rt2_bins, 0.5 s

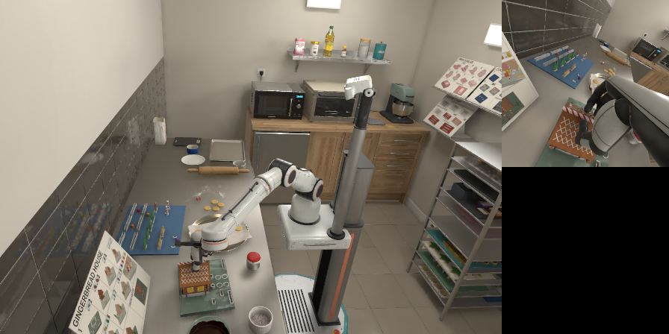R 618 377 134, 20 -2 -98, 6 -100 4, 10, tips 24 43 155, 25 87 157, 9 63 99, -14 59 89, -31 56 81. Base. Camera 558 1388 1100, -12 -88 -46, -99 11 6

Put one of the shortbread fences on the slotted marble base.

0 128 129 138 128 128 128 243 128 131 128 128 127 127 127 128 132 128 126 130 129 128 129 128 128 128
